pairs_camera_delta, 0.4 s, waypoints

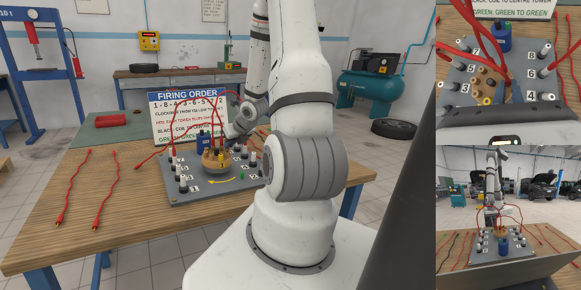R 41 -2 867, -32 50 80, 86 -20 47, 13. Base. Camera 475, 0 -91 -40

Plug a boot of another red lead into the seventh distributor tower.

position x=+0 y=-1 z=+0 grip=+15 | base forward=+0 left=+0 turn_left=+0.0
